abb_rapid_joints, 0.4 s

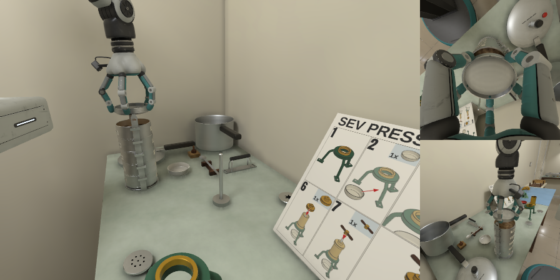R joints -58 12 120 -1 46 39, 299 376 260, 2 1 -100, 94 33 2, 96, tips 0 -58 147, 54 -18 146, 33 44 146, -33 44 146, -54 -18 146. Torso joints 774. Base. Camera 505 -295 373, 3 94 -33, 100 -4 -2
MoveAbsJ [-57.8,12.4,120.2,-0.8,46.0,39.1], vmax, fine, tool0;
g_MoveTo 96.1;
Set_thumb [0.0,-58.3,146.6];
Set_index [53.7,-18.0,146.5];
Set_middle [32.5,44.2,146.1];
Set_ring [-32.6,44.3,146.2];
Set_little [-53.7,-18.3,146.4];
Set_torso [774.1];
Set_base [0.0,0.0,0.0];

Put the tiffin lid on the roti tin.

MoveAbsJ [-58.1,15.5,121.7,-0.9,41.6,39.5], vmax, fine, tool0;
g_MoveTo 81.1;
Set_thumb [0.0,-43.1,144.6];
Set_index [25.8,-9.7,140.5];
Set_middle [16.4,22.4,140.1];
Set_ring [-17.4,22.5,140.2];
Set_little [-26.8,-9.0,140.4];
Set_base [0.0,0.1,0.0];
